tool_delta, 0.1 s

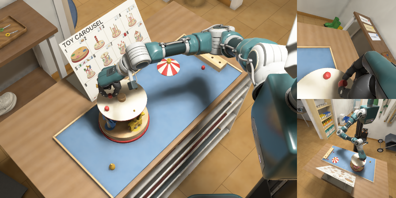R -138 963 679, -3 100 0, -100 -3 -4, 5, tips 15 32 124, 16 61 126, 6 44 68, -10 41 60, -22 40 55. Base. Camera 1193, 1 83 56, 100 -1 0

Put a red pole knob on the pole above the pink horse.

R450504504500500500495t500505499i500495498m500500501r500500500l500500500 B500500500
